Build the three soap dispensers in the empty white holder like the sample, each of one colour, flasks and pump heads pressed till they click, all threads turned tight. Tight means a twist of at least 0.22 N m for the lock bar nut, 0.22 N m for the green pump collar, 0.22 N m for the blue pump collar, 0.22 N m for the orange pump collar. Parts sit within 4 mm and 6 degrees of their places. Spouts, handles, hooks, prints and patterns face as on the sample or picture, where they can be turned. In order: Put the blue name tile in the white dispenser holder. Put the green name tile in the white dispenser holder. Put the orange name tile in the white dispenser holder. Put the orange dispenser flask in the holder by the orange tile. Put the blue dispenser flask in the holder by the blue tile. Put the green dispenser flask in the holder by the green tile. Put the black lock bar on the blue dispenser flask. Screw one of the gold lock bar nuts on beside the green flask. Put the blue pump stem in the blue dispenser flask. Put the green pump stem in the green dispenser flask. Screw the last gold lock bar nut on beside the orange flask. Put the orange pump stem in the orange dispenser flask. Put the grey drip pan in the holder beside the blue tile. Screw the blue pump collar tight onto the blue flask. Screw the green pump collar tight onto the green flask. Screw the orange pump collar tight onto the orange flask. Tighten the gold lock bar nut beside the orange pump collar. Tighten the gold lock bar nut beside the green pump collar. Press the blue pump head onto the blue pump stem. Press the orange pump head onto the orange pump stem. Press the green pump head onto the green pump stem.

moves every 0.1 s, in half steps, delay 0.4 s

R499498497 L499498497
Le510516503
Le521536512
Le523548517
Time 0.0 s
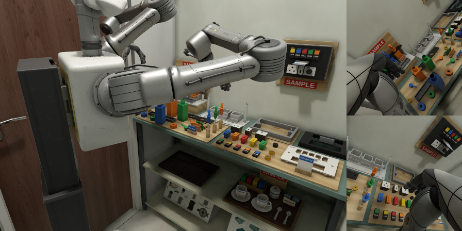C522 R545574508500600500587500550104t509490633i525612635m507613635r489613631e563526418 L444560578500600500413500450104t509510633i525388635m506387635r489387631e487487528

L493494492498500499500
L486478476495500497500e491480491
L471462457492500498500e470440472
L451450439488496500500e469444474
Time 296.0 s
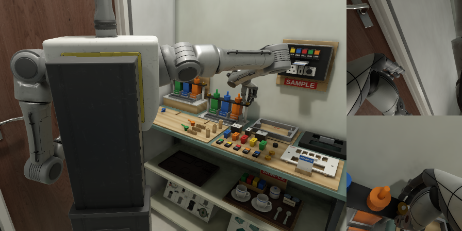C522 R609615582500600500580500560031t515527634i526574635m507575635r489543570e598536481 L367541471468410470594465506104t509510633i525388635m506387635r489387631e377629435

R497498496500498500500t500499500m500495500
R497496496501500498500t501510497i500496499m500496499
R499498497501506498500t503530488i498486495m499488494r500500497
R497498496500524500500t506545477i496478490m499480489
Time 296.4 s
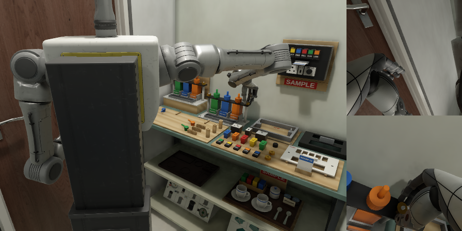C522 R610615582500600500578500563024t515531634i525570635m507572635r489544571e598536481 L367541471468410470594465506104t509510633i525388635m506387635r489387631e377629435

R498496499500542500500t505542479r500500497
R498496499500552500500t505541479i497478491r500500497e484520537
R498494499500552500500t503532486i498484494m499485493
R498494499500534500500t501512496i499495498m499495498r500500501
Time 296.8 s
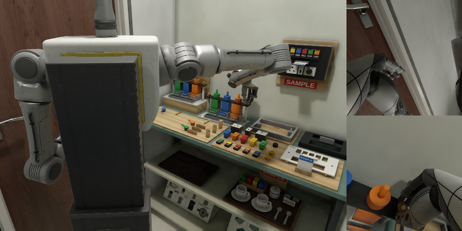C522 R610615582500600500580499560018t516534633i526567635m507568634r489544570e598537481 L367541471468410470594465506104t509510633i525388635m506387635r489387631e377629435

R499494497498514499500t500499500i499502501m499499500
Ri499503501m500499500
Rt500499500m500499499
Ri499502499m500500499
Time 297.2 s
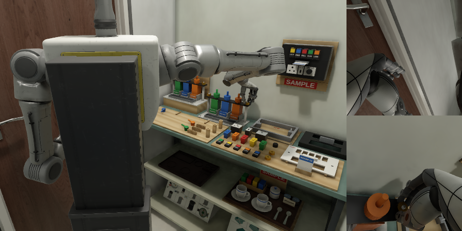C522 R609615582500600501595500532017t516534633i527565634m508569634r489544566e595540487 L367541471468410470594465506104t509510633i525388635m506387635r489387631e377629435

Rt500498499i500503499m500502499
Ri500503499m500503500
hold
R499494497t500499500
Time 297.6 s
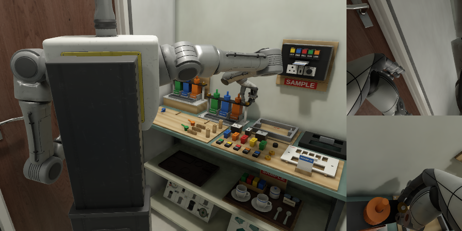C522 R610615582500600500597500526022t515531634i525569636m507570635r489544568e595540488 L367540471468410470594465506104t509510633i525388635m506387635r489387631e377629435

R497482496500496500500t500499501i500501501r500500502
R496466500500494500500t500498501i500501501m500501501
R487450507501484498500i500501501r500500502
R478442515501474498500
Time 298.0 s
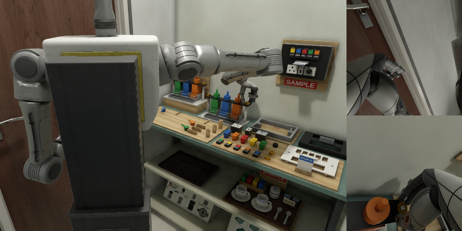C522 R610615582500600500597500526027t515529633i525572634m507573634r489544568e595541488 L367541471468410470594465506104t509510633i525388635m506387635r489387631e377629435

R463448525500468500500r500500501
R451458535500464500500
R445472543500464500500
R441482545502464501500
